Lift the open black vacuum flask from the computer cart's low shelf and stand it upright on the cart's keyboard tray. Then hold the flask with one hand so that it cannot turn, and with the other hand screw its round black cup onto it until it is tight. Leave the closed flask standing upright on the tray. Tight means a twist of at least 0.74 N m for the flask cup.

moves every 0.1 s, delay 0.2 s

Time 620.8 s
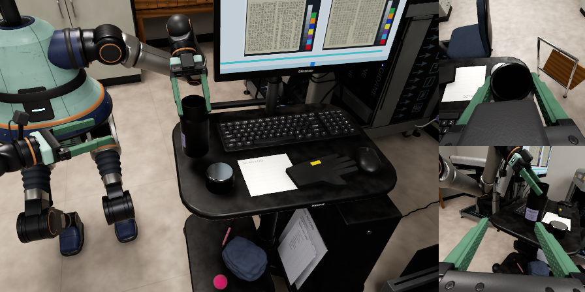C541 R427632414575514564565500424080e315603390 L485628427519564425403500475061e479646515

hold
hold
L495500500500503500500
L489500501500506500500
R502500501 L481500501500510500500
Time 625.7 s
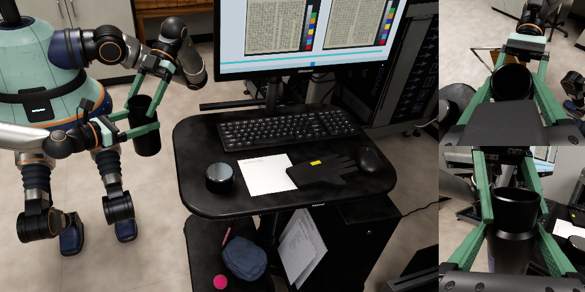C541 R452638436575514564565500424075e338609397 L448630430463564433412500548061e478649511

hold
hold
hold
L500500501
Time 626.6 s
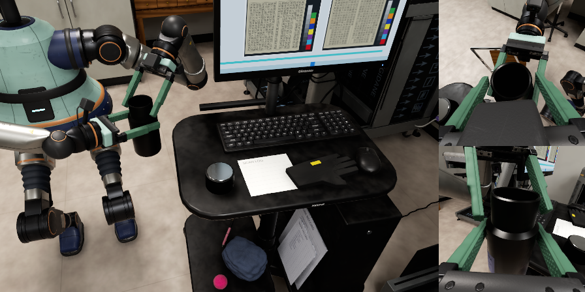C541 R452639436575514564565500424075e339610397 L449627432463564433412499547080e479648511

L509483508510492503500
R499499500 L508485501515488504500
L506488494519484505500
L503490486524480507500
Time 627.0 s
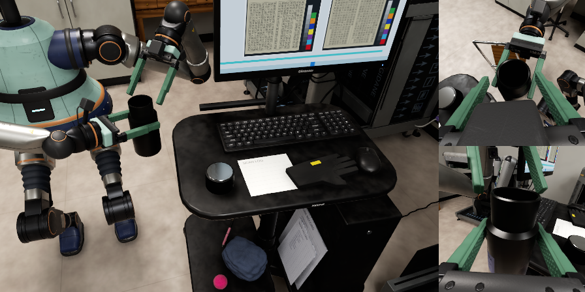C541 R452639436575514564565500424075e338610397 L452621436467570437408492539080e484636512

L501492482526477508500
L501493480527475507500
L501492480528475507500e486415477
L500491480528476508500e481430465
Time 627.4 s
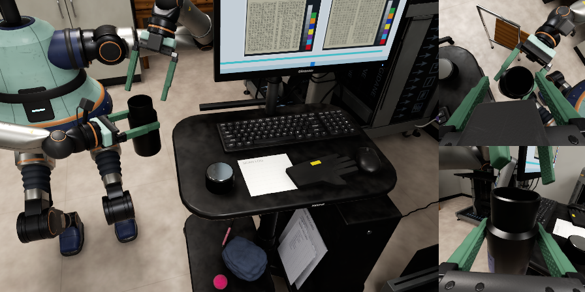C541 R452639436575514564565500424075e338610397 L453617429475587456403474503080e486598512

L499491480527476508500
L501494480525474507500
L505499482522473505500
L513507484518471503500
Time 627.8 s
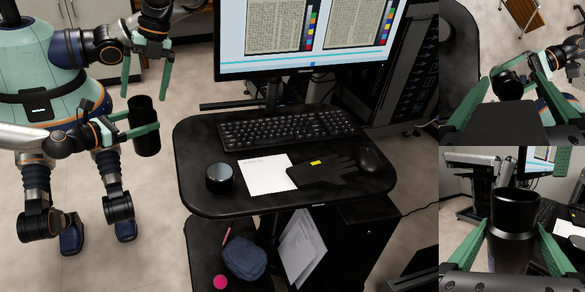C541 R452639436575514564565500424075e338610397 L452613420475596487414472458080e477572494

L520515486514470501500
L527524488510467499500
L533531490507466496500e506509495
L538537491505464493500e510514498
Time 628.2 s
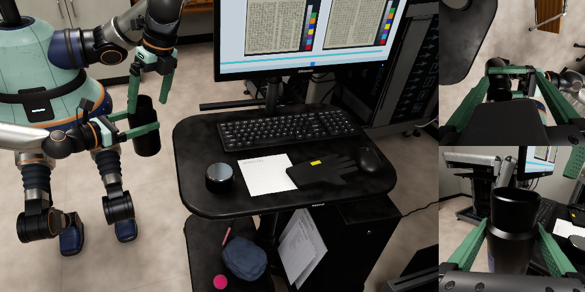C541 R452639436575514564565500424075e338609397 L459617413473596501443484419080e473569484

L541540491505463492500
L540539493504464492500
L541539493504464492500
L540538494504465492500
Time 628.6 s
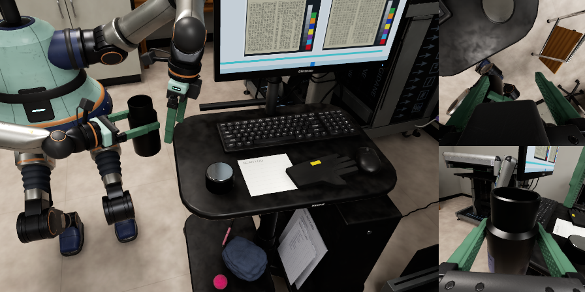C541 R452639436575514564565500424075e338609397 L475634409483598497493496400080e476573482

L538536494504467493500
L533530495503471493500
L526524496503477494500
L518516497502484496500
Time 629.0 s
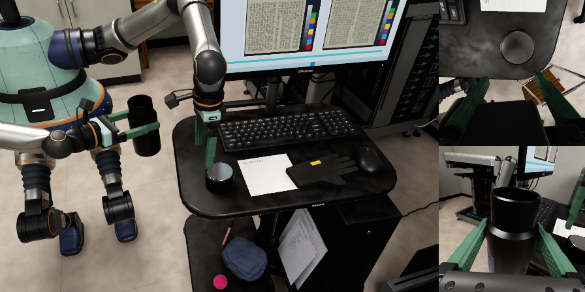C541 R452639436575514564565500424075e338609397 L494651406496600498547500412080e476576475

L511511498501490498500
L505505499500495499500
Le502502501
hold
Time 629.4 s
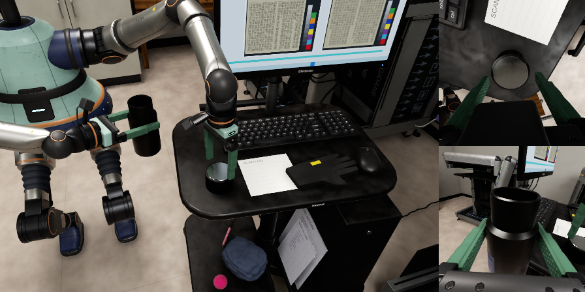C541 R452639436575514564565500424075e338609397 L499657405500600500561500421080e476579471

hold
L499502501
L499504502
L500508503
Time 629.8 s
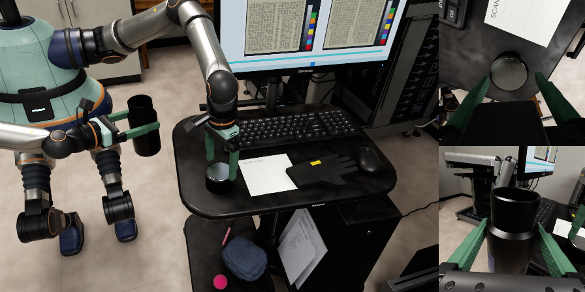C541 R452639436575514564565500424075e338609397 L499657405500600500561500421080e476579471

L500512503
L499516503
L499517501
L500518500
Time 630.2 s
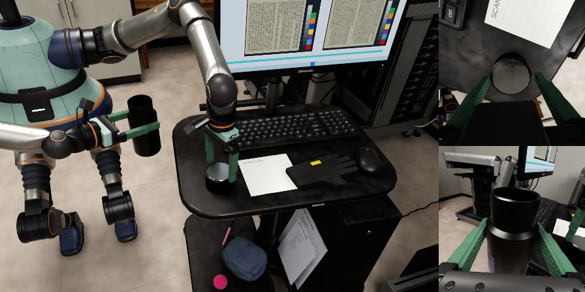C541 R452639436575514564565500424075e338609397 L499661406500600500561500421080e477580472

L500517500
L500513500
L499508500
hold
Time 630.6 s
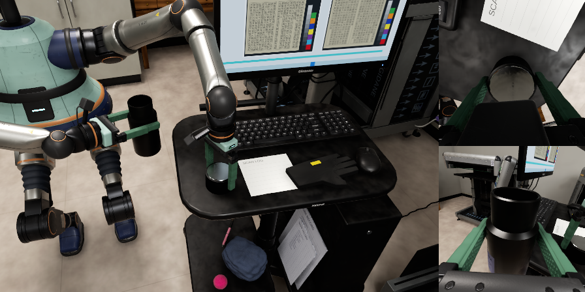C541 R452639436575514564565500424075e338609397 L499668406500600500561500421080e478583470

hold
hold
L500500500500500500460
L500500500500500500460
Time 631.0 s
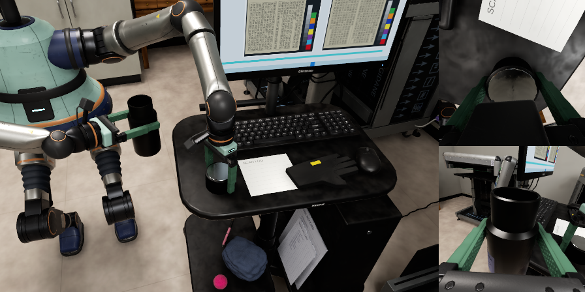C541 R452639436575514564565500424075e338609397 L499670406500600500561500421080e478583470

L500500500500500500460
L500500500500500500490
L500496500500500500490
L500490500500500500490
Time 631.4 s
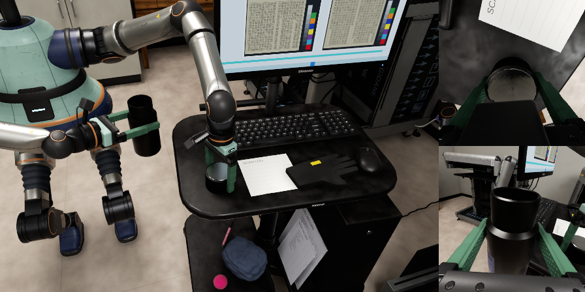C541 R452639436575514564565500424075e338609397 L499670406500600500561500421075e478583470

L500480500
L500470500
L500469500
L500476500501500500500
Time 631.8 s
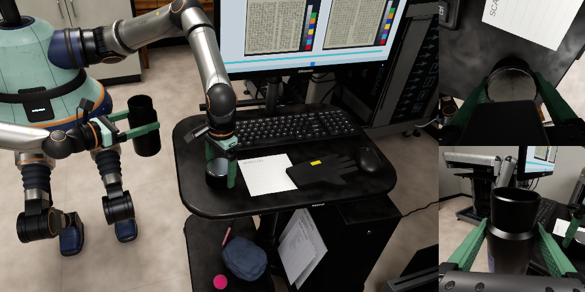C541 R452639436575514564565500424075e338609397 L499662406500600500561500421075e477580472

L500485500
hold
hold
hold
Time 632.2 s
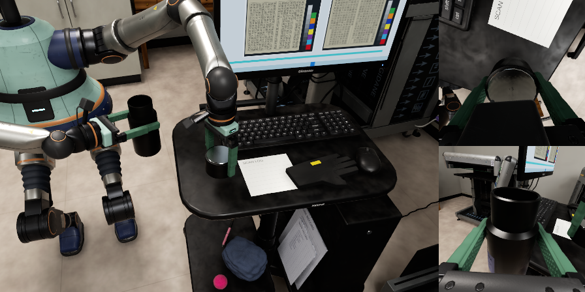C541 R452639436575514564565500424075e338609397 L499655407500600501561501421075e476578473

L497487501
L492475503
L485480507
L479491510
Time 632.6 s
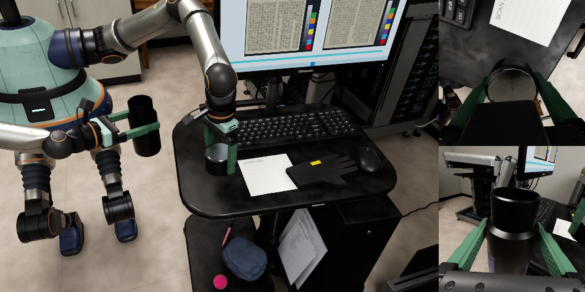C541 R452639436575514564565500424075e338609397 L497650407500600500561500421075e475576474

L472485513
L466470515e496486524
L463462517e497488526
L463461517
